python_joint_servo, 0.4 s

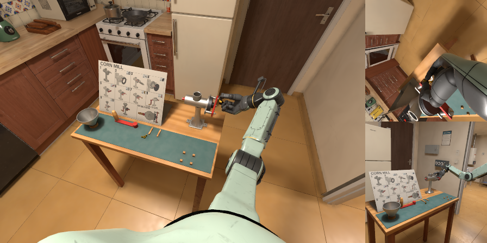R joints 1 48 57 54 -98 80, 756 226 163, -20 98 -4, 31 3 -95, 1, tips 23 41 128, 25 68 130, 8 54 76, -13 51 67. Torso joints 585. Base. Head 31 49. Camera 97 41 739, 56 34 -75, 52 -85 0
arm.servo_j([0.009, 0.834, 0.999, 0.937, -1.710, 1.399])
arm.gripper.move(0.001)
arm.move_thumb(0.023, 0.041, 0.128)
arm.move_index(0.025, 0.068, 0.130)
arm.move_middle(0.008, 0.054, 0.076)
arm.move_ring(-0.013, 0.051, 0.067)
torso.move(0.585)
base.move(0.000, 0.000, 0.000)
head.move(0.549, 0.851)

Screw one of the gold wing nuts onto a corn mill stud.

arm.servo_j([0.009, 0.832, 1.001, 0.937, -1.710, 1.399])
arm.gripper.move(0.002)
arm.move_thumb(0.023, 0.040, 0.128)
arm.move_index(0.025, 0.069, 0.130)
head.move(0.547, 0.852)
